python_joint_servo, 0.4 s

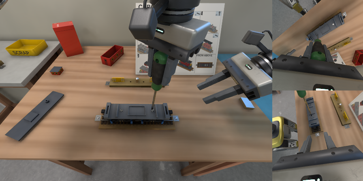R joints 20 57 -1 124 -73 92 -41, 340 -202 132, 3 71 -71, 100 -5 -1, 43. L joints 112 6 -83 97 -68 96 -133, 327 -54 209, 0 0 -100, 73 68 1, 32. Torso joints 455. Base. Head 0 48. Camera 119 0 386, 67 0 -74, 0 -100 0
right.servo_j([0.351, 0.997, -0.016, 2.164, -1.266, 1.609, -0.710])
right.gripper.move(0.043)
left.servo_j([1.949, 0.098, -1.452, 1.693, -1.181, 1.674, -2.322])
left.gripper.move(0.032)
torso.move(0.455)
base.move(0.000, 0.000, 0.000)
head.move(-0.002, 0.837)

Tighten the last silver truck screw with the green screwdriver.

right.servo_j([0.349, 0.998, -0.015, 2.165, -1.266, 1.609, -0.711])
left.servo_j([2.069, 0.106, -1.571, 1.690, -1.073, 1.572, -1.444])
left.gripper.move(0.022)
